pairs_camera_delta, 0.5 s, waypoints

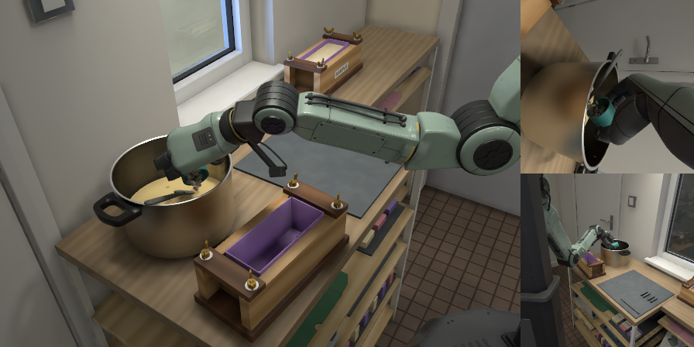R -143 -19 952, -27 15 95, -91 28 -30, 44, tips 20 21 149, 31 84 150, 8 84 150, -13 52 68. Base. Camera 703, -4 -80 -60

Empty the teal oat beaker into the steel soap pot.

position x=+4 y=+2 z=-6 rotation rx=+7.9 ry=-2.5 rz=+2.8 grip=-15 thumb thumb_x=+1 thumb_y=+16 thumb_z=-2 index index_x=-1 index_y=-5 index_z=-1 middle middle_x=+0 middle_y=-9 middle_z=-3 ring ring_x=+0 ring_y=+0 ring_z=+0 | base forward=+0 left=+0 turn_left=+0.0
